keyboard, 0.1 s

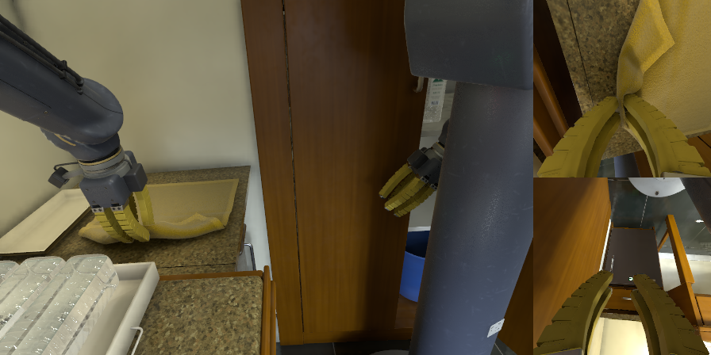R 266 429 655, -64 76 6, -10 0 -100, 31. L -267 325 464, 0 98 17, 1 -17 98, 3. Camera 639, -4 45 89, 100 9 0

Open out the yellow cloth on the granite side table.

R> x1 L> f5 s7 x1
